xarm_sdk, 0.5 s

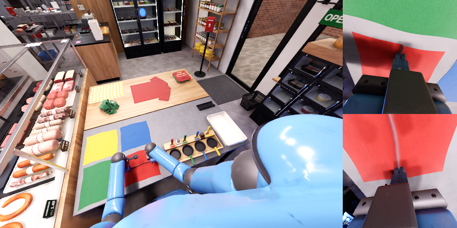R 428 -13 14, 0 0 -100, 100 -3 0, 2. L 436 185 13, 0 0 -100, 100 -3 0, 2. Base. Camera 101 -28 938, 60 -23 -77, -36 -93 0
right.set_servo_cartesian([428.2, -13.0, 13.5, 179.9, 0.1, 88.2])
right.set_gripper_position(19)
left.set_servo_cartesian([435.8, 185.2, 13.3, 179.9, 0.1, 88.5])
left.set_gripper_position(18)
base.move(0.0, 0.0, 0.0)

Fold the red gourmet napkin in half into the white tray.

right.set_servo_cartesian([428.2, -12.9, 58.4, 179.9, 0.1, 88.2])
right.set_gripper_position(0)
left.set_servo_cartesian([434.6, 185.2, 57.7, 180.1, 0.2, 88.1])
left.set_gripper_position(6)
base.move(-0.1, 0.1, 0.0)
